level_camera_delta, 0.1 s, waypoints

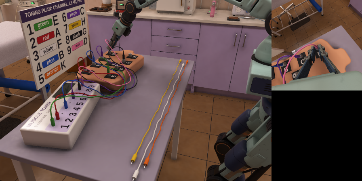R -146 439 1303, -48 82 30, 54 1 84, 15. Base. Camera 549, 0 49 87, 100 1 0

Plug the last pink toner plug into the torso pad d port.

R500502500500500500503 B500500500
